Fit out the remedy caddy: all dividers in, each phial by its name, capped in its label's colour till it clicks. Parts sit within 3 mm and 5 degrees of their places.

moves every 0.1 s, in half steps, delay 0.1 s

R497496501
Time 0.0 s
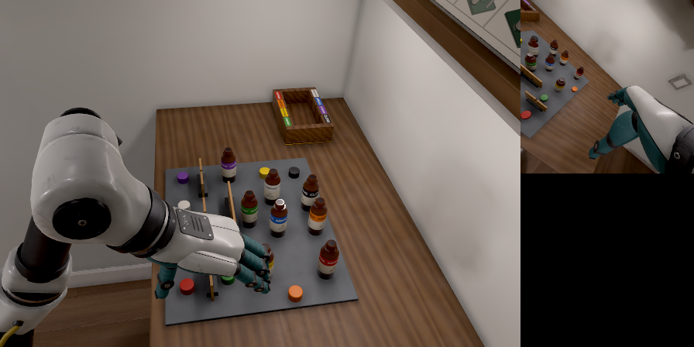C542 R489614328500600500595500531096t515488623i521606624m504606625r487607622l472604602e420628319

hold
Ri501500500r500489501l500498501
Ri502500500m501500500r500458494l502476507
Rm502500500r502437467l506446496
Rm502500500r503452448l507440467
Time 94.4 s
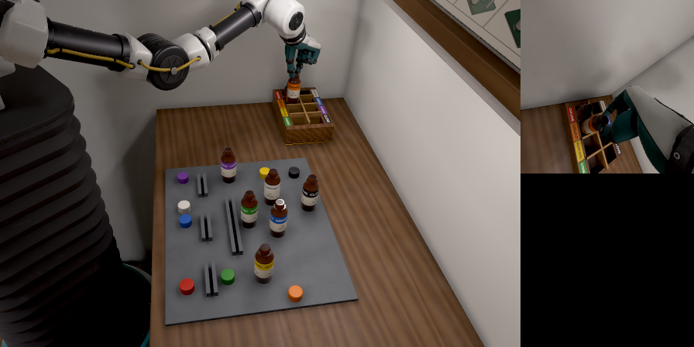C542 R530646517499600501558500581007t515530624i516560626m507545563r490543556l478541551e451606453

R496548499
R496536499500500498500
R496522499
R496514499
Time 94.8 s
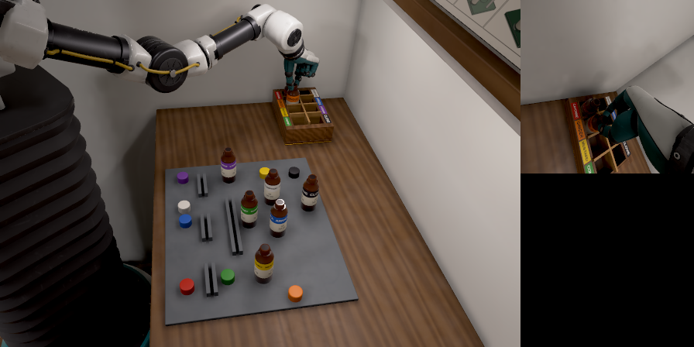C542 R530655517499600501558500581007t515530624i516560626m507545563r490543556l478541551e450608453

R498504500
hold
hold
Rt501510497i501491497
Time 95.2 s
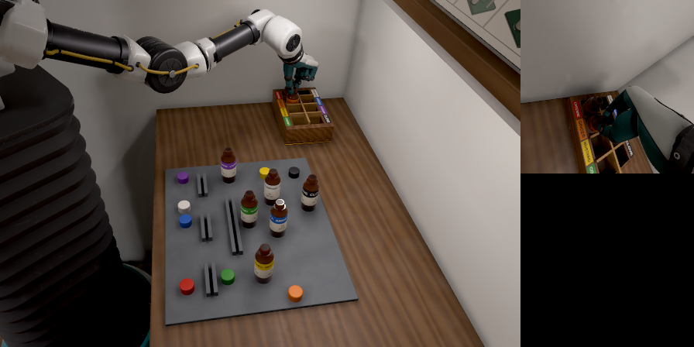C542 R529657517500600501558499581007t515530624i516560626m507545563r490543556l478541551e450608453

R498496500t500503499i500497499
R496494499t500499500i500501500
R496490499t500497500i500503500
R496478499t500495500i500505500
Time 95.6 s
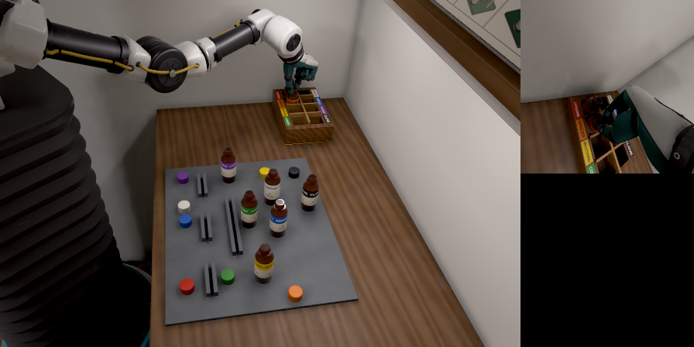C542 R529657517500600501558500581010t515529624i516561626m507545563r490543556l478541551e450607453

R494466497t500488500i500514500m500498503r500498504l501499504
R483460477498504498500t500492500i499511500m500499504r500499503l500499503
R470462455495506495500t500496500m500499509r500498506l501498506
R453474433493508491500m500499507r500500504l500500503
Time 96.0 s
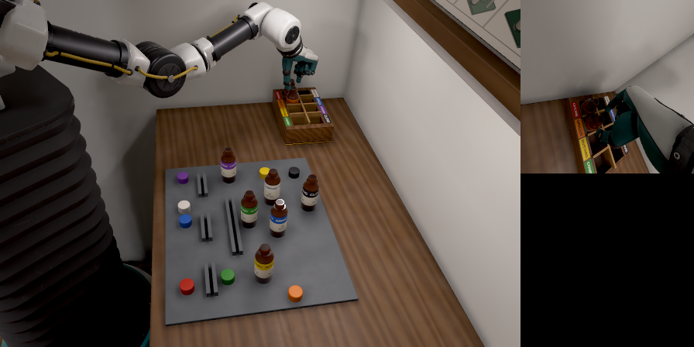C542 R528652515500600500560500580025t515519624i515574626m507544566r490542559l478540554e449610452

R443486417491508491500m499500506r500500504l500500503
R435498404491510491500r500500502l501499502
R433500400489512490500r500500502l501499502
R431504398489512490500m500500501
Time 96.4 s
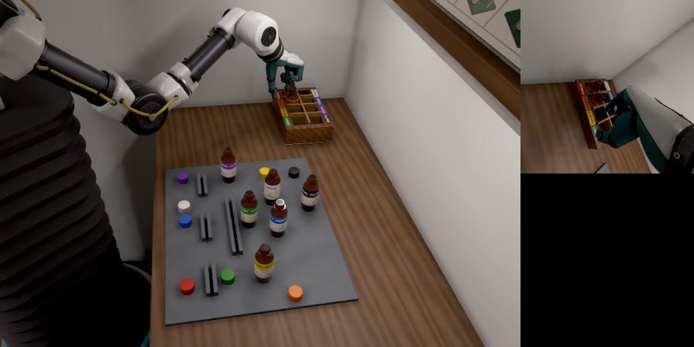C542 R518649498507600495565499576025t515519624i515575626m506543573r490541564l479539558e440626441

R431504400489510490500r500499501l500500501
R431504398489510490500r500499501
R429502397489510490500
R431502398487512490500
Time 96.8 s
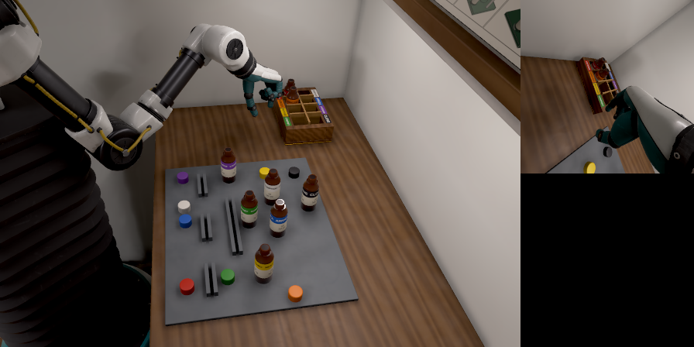C542 R505651478514598488570499572025t515519624i515575626m506543574r490541565l478539559e428639427

R431502398487512492500
R433504402487512492500
R438504409489510492500
R448502424491508495500
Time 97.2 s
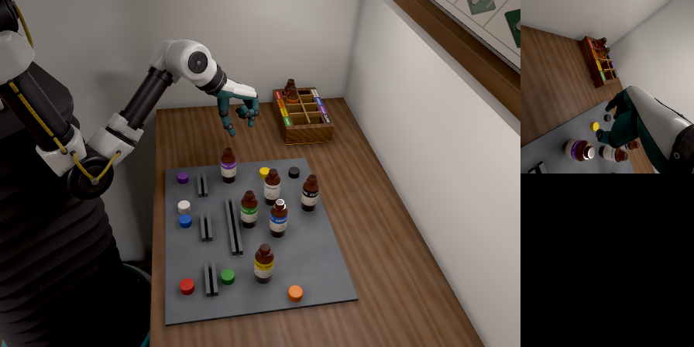C542 R492651458519596479575500566025t515519624i515575626m506543574r490540565l478539559e415645412

R461500444493506495500
R476500466
hold
hold
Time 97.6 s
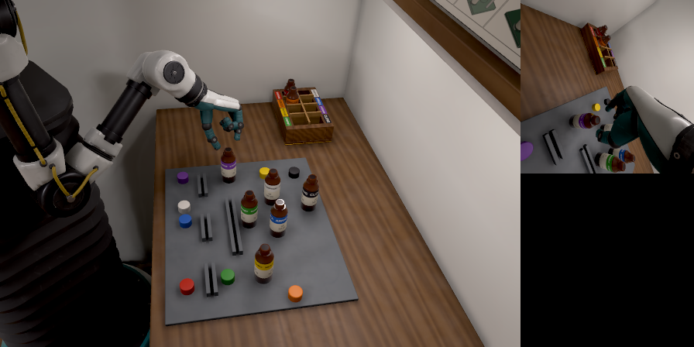C542 R486652447521595475577499563025t515519624i515575626m506543574r490540565l478539559e407647402

R500498502
hold
R498500502t500505500i500494500
R500514502
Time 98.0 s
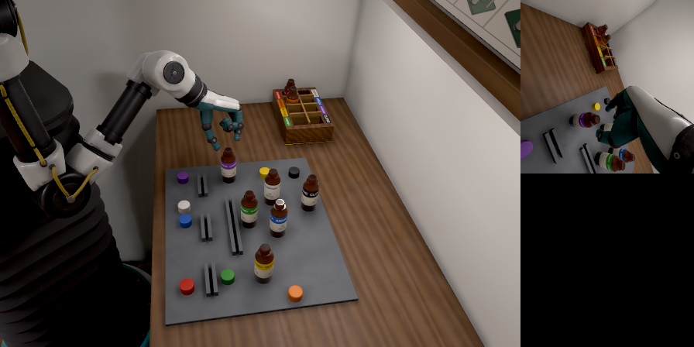C542 R486652447521595475577500563024t515519624i515574626m506543574r490540565l478539560e407647401

R502528502t500505500i500494500
R502532502t500504500i500493500
R500524502t500504500i500493500
R497514504t500504500i501493500
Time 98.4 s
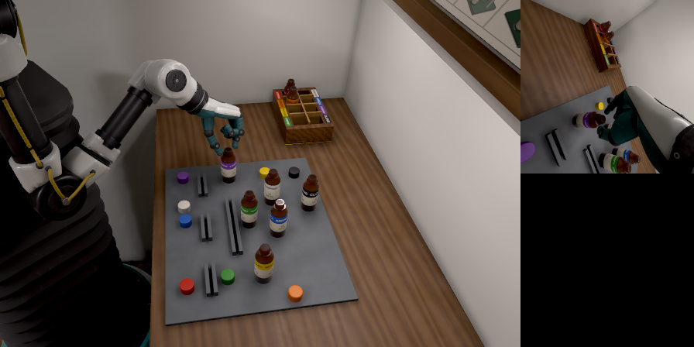C542 R486657447520595475577500563014t515526624i515566626m506543574r490540565l478539560e405647399

Rt500504500i501493500
Rt500504500i501493500
Rt500501500i500497499
Rt501506498i501493497m500500499l501500499
